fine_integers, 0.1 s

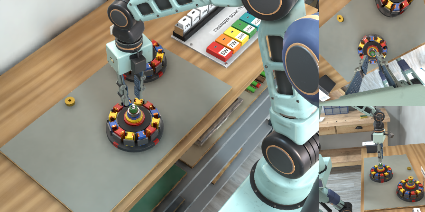R 462 42 162, 1 1 -100, -29 -96 -1, 29. Base. Camera -117 623 1106, 41 -49 -77, -77 -64 0
46245,4206,16232,-31006,4526,-107,2872,0,0,0

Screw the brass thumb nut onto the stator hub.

47908,4611,18582,-31372,1083,-8,4072,1,2,-2
